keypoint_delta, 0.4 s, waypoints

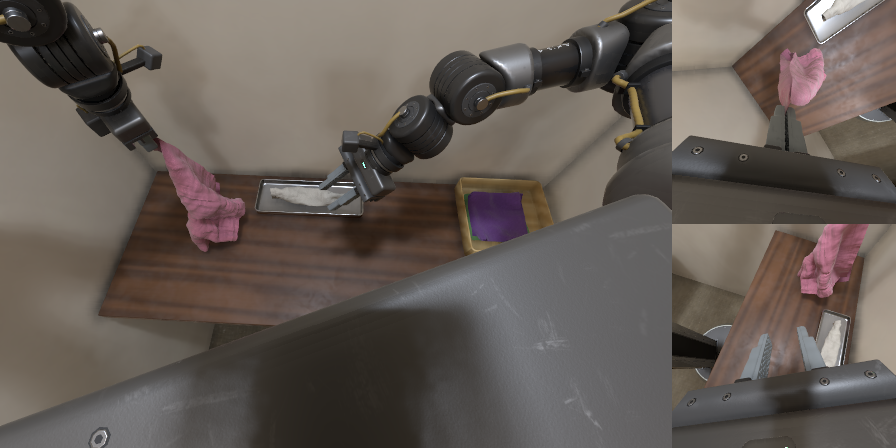R -10 486 315, -68 73 -11, -39 -23 89, 35. L -342 407 377, -14 97 21, 63 25 -74, 2. Base. Camera 792, 0 89 46, 100 0 0

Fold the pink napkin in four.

R521537477467474511487479518 L540460483515503479507505485 B500500500
